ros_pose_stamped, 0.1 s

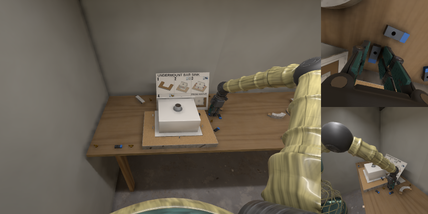R 736 -668 866, 3 9 -100, -97 26 0, 32. Base. Head -19 41. Camera 130 -29 1609, 71 -24 -66, -32 -95 0
pose: {position: {x: 0.7359, y: -0.6675, z: 0.8655}, orientation: {x: -0.609, y: 0.792, z: 0.027, w: 0.038}}
gripper: {position: 0.0316}
base: {forward: 0.0000, left: 0.0000, turn_left: 0.000}
head: {pan: -0.329, tilt: 0.720}

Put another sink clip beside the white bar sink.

pose: {position: {x: 0.7357, y: -0.6673, z: 0.8656}, orientation: {x: -0.609, y: 0.792, z: 0.027, w: 0.038}}
gripper: {position: 0.0000}
